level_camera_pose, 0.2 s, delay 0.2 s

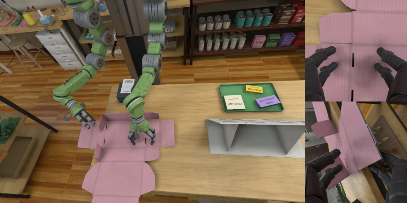R -480 804 404, 63 53 -57, -32 84 43, 60, tips 18 -38 146, 18 38 146, -18 37 146, -18 -38 147. L -163 798 289, -1 94 -34, -100 0 3, 79, tips 18 48 147, 18 -48 147, -18 -48 147, -18 47 146. Base. Camera 829, -12 83 55, 99 14 0
R380701351563553443468584543060t500500500i500500500m500500500r500500500 L459699322499594466400500503079t500500500i500500500m500500500r500500500 B500500500

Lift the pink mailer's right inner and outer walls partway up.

R382690351560559446453581536039t500510499i500485498m500485498r500515498 L459707323499594466400500503080i500499499m500501500
